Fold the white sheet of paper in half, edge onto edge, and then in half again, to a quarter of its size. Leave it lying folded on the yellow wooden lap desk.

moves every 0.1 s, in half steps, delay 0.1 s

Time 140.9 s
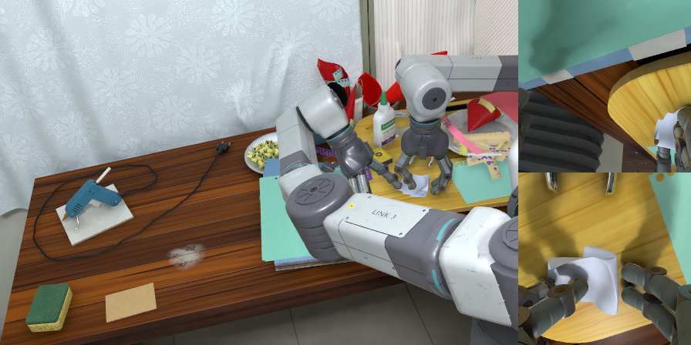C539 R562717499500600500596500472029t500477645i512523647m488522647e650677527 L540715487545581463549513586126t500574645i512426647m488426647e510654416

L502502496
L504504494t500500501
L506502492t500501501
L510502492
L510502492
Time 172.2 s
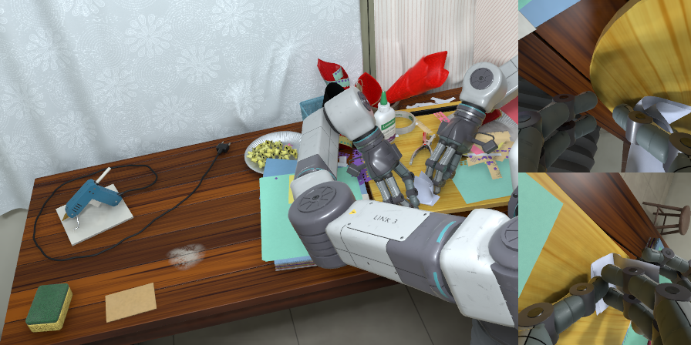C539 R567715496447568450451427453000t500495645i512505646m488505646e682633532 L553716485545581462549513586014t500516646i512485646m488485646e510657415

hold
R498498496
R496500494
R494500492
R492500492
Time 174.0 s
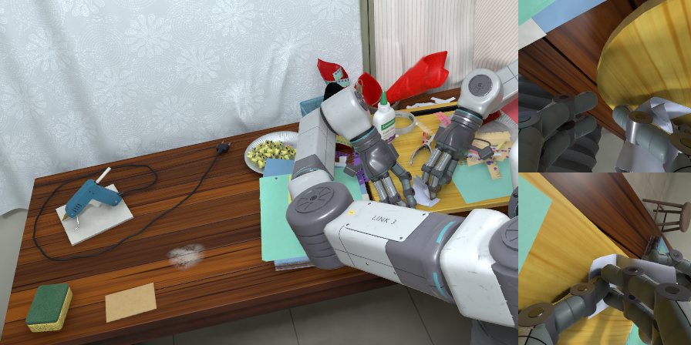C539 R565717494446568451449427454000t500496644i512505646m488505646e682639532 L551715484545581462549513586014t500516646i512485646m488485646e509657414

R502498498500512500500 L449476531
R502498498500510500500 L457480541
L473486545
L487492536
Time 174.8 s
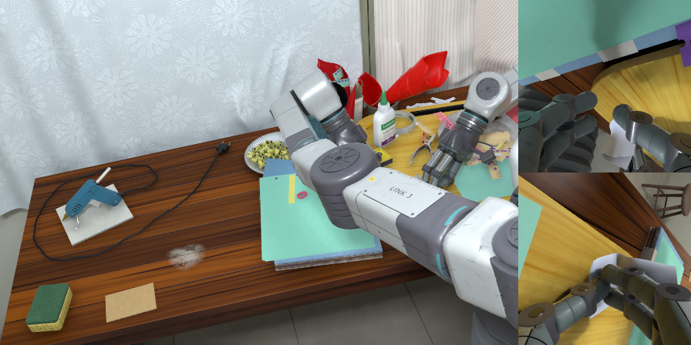C539 R565717494441568456445427460000t500496644i512505646m488505646e682635532 L538711496545581462549513586014t500516646i512485646m488485646e519649425

hold
hold
hold
L504498496
hold
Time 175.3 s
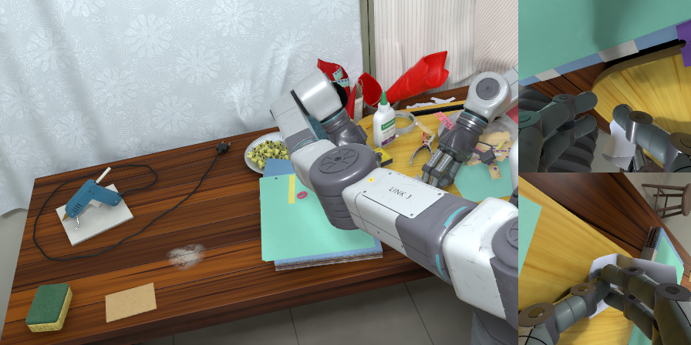C539 R565717494441568456445427460000t500496644i512505646m488505646e682635532 L538711496545581462549513586014t500516646i512485646m488485646e519649425

hold
hold
R498494494504500496500
R494492492508500490500
R492492492512500484500t500499500i500500499m500500499
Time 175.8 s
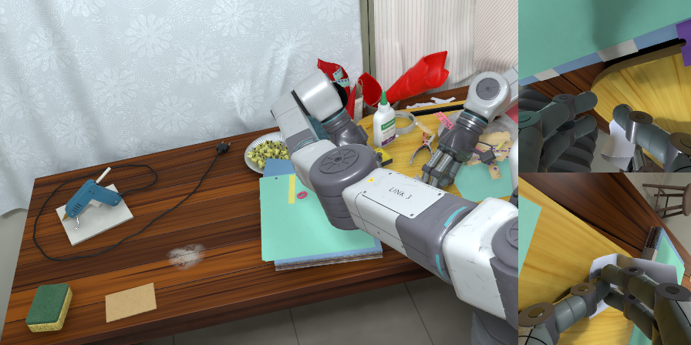C539 R565717494442569457444428459000t500496644i512505646m488505646e682635532 L538711496545581462549513586014t500516646i512485646m488485646e519649425

R492494492516500480500t500497500i500502500m500502500
R492494492518500478500t500492501i500507501m500507501
R492494494520500476500t500495501i500504501m500504501
R492496494519500474500t500490501i500507500m500507500
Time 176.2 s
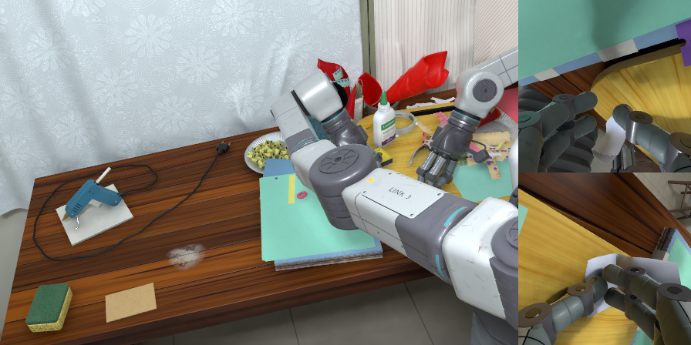C539 R563717492452581465435441452000t500493644i512508646m488508646e679643532 L538711496545581462549513586014t500516646i512485646m488485646e519649425

R492498492518500476500t500490501
R494500494516500478500t500489501m500504500 L500496496
R498500494516500480500t500490502
R500500496510500488500t500491503
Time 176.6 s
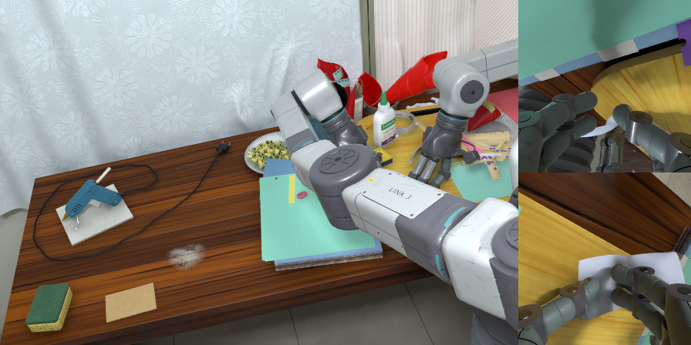C539 R562716492467591476427459446008t500488643i512514646m488513646e671656532 L538711496545581462549513586014t500516646i512485646m488485646e519649425

Rt500493502
Rt500499501i500499500m500499500
Rt500500501
hold
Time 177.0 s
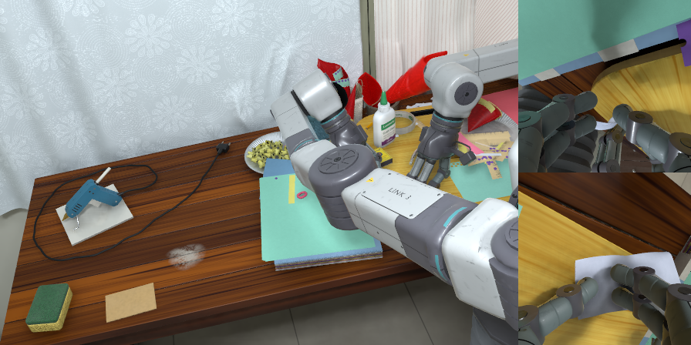C539 R561716492472594480424466444010t500486644i512513646m488513646e667659532 L538711496545581462549513586014t500516646i512485646m488485646e519649425

R502502496t500500501m500499500
Rm500499500
Ri500499500
Rm500499500
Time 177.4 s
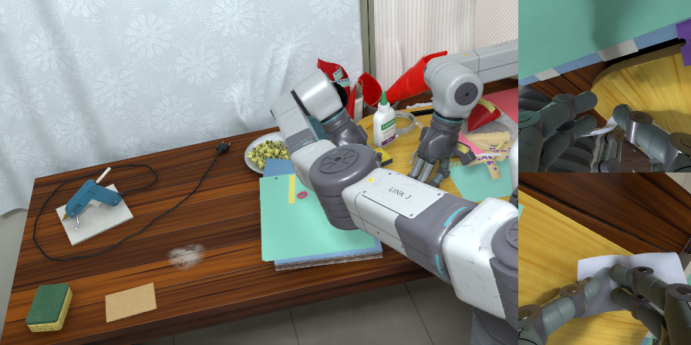C539 R562716492472594480424466444007t500488644i512512646m488512646e667659532 L538711496545581462549513586014t500516646i512485646m488485646e519649425

Rt500498501
hold
R500500494500500496500i500501500
R498500492506498490500t500497502i500502501m500502501
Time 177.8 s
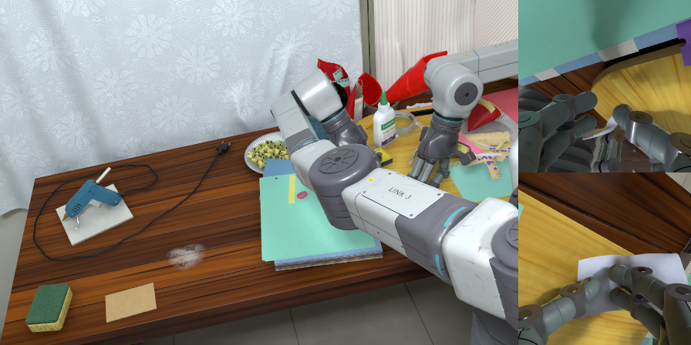C539 R562716492472594480424466444006t500488644i512511646m488511646e667659532 L538711496545581462549513586014t500516646i512485646m488485646e519649425

R496500492512498484500t500495502i500504501m500504501
R496502492514500482500i500504501m500504501
R496504492514500480500t500494501i500504501m500504500
R498504492514500480500i500504501m500505500
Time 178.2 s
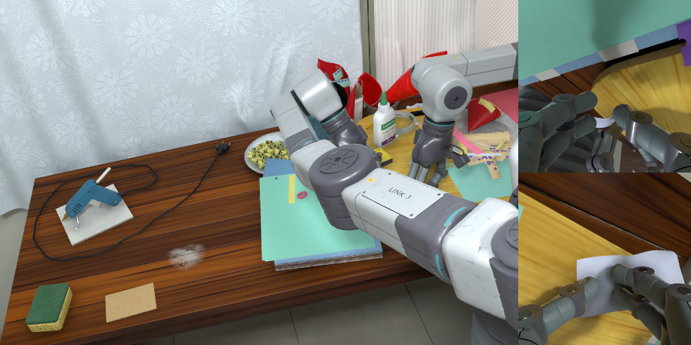C539 R561717491484598488421480442008t500487644i512513646m488513646e659665532 L538711496545581462549513586014t500516646i512485646m488485646e519649425

R498504494514500482500t500493502i500505501
R498506494512500484500t500494502m500505501
R500506494508498486500t500493502i500505501
R502506496504498492500i500505502
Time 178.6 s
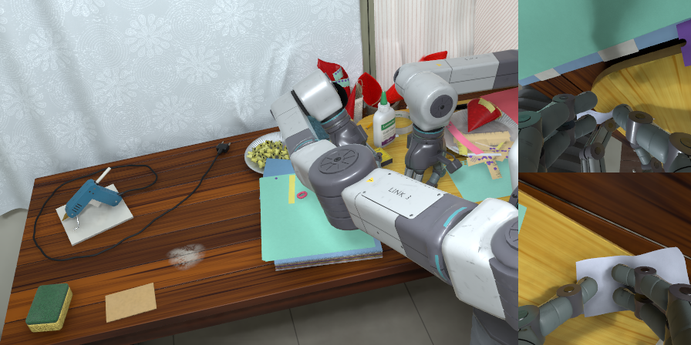C539 R560717491496600497420495441012t500485644i512514646m488515645e648671532 L538711496545581462549513586014t500516646i512485646m488485646e519649425

R502506496502500496500t500494502i500505502m500505502
Rt500494502i500505502
Ri500505502
Rt500494503i500505502m500505502
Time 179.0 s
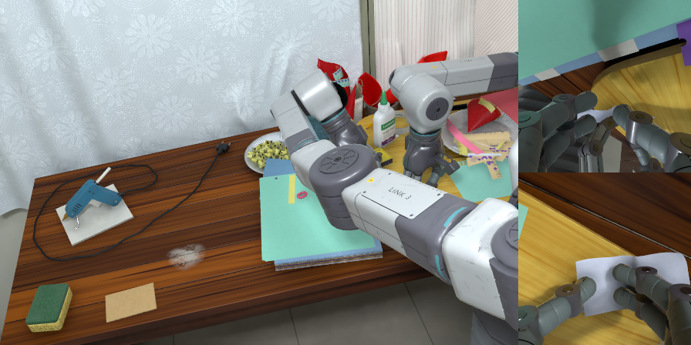C539 R560717491499600499419498441014t500484645i512515646m488515646e645672531 L538711496545581462549513586014t500516646i512485646m488485646e519649425

Rt500493503
R502506498496498504500t500490503i500508502m500508502 L500496498
R504504498488498514500i500509502m500508502 L500490500
R504500498482500522500t500488502i500510501m500510501 L500484504
R506500498481500526500t500487502i500508500m500508501 L500480506
